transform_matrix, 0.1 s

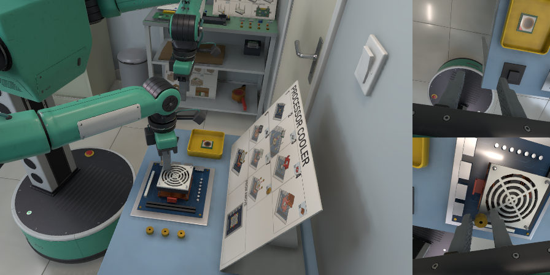R 609 -173 78, 1 -1 -100, 63 -78 1, 27. L 552 73 139, 0 -1 -100, 25 -97 1, 48. Camera 909 -684 675, -26 71 -66, 93 37 4
right matrix: 0.779 0.627 0.009 0.609 0.627 -0.779 -0.009 -0.173 0.002 0.013 -1.000 0.078; gripper: 0.027
left matrix: 0.967 0.255 -0.001 0.552 0.255 -0.967 -0.012 0.073 -0.004 0.011 -1.000 0.139; gripper: 0.048

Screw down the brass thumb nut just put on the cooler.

right matrix: 0.934 0.358 0.005 0.609 0.358 -0.934 -0.007 -0.173 0.003 0.008 -1.000 0.077; gripper: 0.013
left matrix: 0.967 0.255 -0.002 0.552 0.255 -0.967 -0.011 0.073 -0.004 0.010 -1.000 0.139
